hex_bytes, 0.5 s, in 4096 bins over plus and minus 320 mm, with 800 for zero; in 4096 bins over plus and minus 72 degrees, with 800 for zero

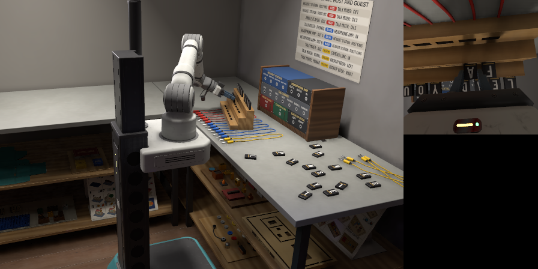R 196 700 2307, 88 46 8, -9 0 100, 31. Base. Camera 796, 1 38 93, 100 -3 0

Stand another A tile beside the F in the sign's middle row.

7FA8017F08028047FC955800800800
